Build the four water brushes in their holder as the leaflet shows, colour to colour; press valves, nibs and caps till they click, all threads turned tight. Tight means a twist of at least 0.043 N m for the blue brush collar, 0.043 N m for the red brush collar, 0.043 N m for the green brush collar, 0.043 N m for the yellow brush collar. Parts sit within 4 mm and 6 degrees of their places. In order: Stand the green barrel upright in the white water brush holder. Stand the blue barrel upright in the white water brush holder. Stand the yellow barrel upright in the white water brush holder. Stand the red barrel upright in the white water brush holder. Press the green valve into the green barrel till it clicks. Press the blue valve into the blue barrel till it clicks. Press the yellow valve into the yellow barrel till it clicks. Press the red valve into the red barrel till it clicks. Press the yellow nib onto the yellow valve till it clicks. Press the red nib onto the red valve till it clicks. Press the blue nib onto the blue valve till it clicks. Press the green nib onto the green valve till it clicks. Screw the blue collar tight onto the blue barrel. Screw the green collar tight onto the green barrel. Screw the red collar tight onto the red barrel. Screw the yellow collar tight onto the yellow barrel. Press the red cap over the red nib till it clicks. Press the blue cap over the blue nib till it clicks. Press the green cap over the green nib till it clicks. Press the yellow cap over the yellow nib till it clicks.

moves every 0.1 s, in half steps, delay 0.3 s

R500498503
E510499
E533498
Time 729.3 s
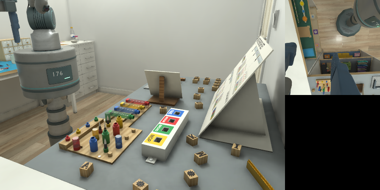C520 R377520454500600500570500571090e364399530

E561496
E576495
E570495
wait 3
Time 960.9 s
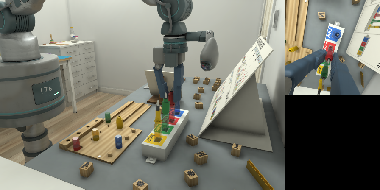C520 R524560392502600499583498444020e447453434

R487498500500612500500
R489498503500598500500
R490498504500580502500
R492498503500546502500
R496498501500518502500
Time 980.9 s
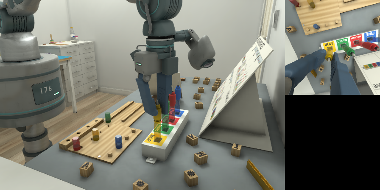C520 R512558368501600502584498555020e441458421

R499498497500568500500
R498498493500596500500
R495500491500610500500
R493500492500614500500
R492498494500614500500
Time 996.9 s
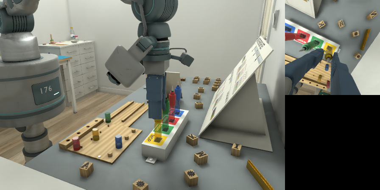C520 R509559364500600498482498402026e440457420

R511496511500384500500
R508496513500384500500
R505498514499384499500
R503498517499386498500
R502496516500386500500
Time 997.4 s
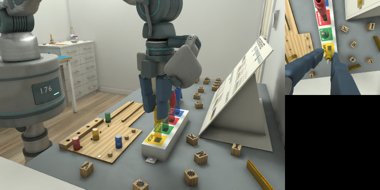C520 R512559364501600499580499441026e441460420

R498496516500384500500
R495498516500384500500
R492496514500384500500
R491496513500386500500
R488496511500386500500
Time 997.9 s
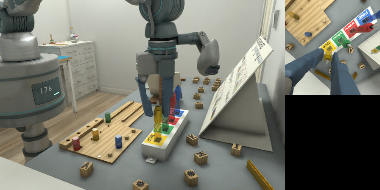C520 R513559368501600500596499528026e441459421

R486498509500384500500
R485498506500384500500
R485498504500384500500
R484496501500386500500
R486496498500388502500
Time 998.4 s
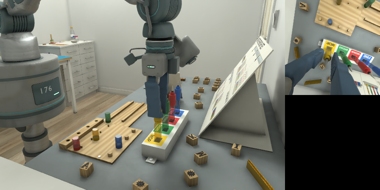C520 R511559370500600501526499597026e441456422

R489496494499396502500
R493498496500412500500
R497498497500446500500
hold
hold
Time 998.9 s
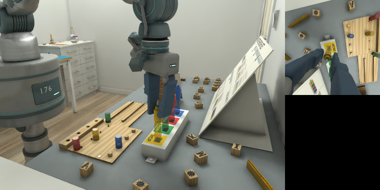C520 R508559370498600501433498574026e440455422

hold
R498496504499502498489
R500496503499506498500
R501496504500528500500
R502498506500556500500
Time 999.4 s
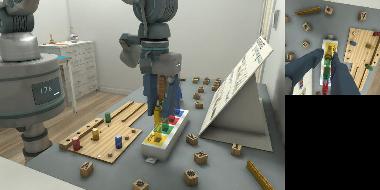C520 R508560369498600501418498557026e440455422

R505498506500584500500
R507498507500602500500
R509498504500612500494
R509498504500614500500
R508498500500614498500
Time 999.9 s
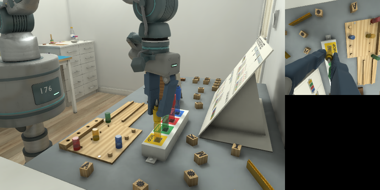C520 R508559369499600501443498582020e440455422

R506498498500614498500
R505498497500616500500
R505498496500616500500
R505498494500614500500
R502498491500614500500
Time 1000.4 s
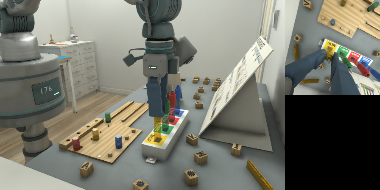C520 R511559369500600502538498592020e441457422

R500498493500614500500
R496498492498614499500
R495498493498614500500
R493498492500614500500
R492498494501614502500
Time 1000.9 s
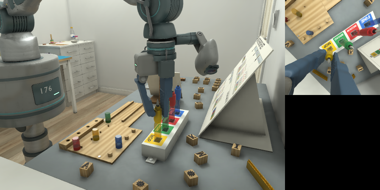C520 R512560367502600501600498506020e441458421

R489498497501614502500
R489498499501616502500
R487498500500614500500
R487498502500606500500
R489498503502594501500
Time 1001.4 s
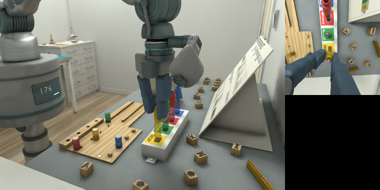C520 R511560365502600499566498425020e440458420

R489498505502582502500
R492498506502568502500
R495498505500554500500
R495498504500540500500
R495498504500522500500
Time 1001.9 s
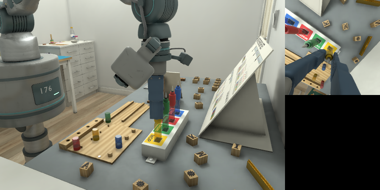C520 R509560365500600498477498403020e440457421

hold
R499498503500502500500
hold
hold
R499498503500500500510
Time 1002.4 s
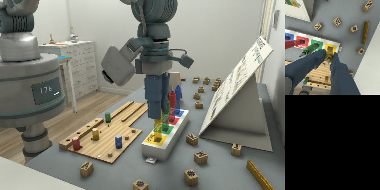C520 R508560365500600498456498410020e440456421

R499498503500502500504
hold
hold
R496496502
hold
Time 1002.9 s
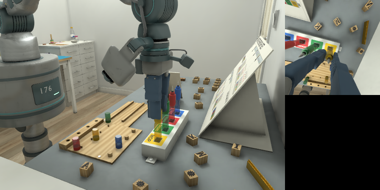C520 R508560365499600498455498411026e440457421

R496494502
R499478503
R498458501
R498434501499498498500
R494424501500494500500
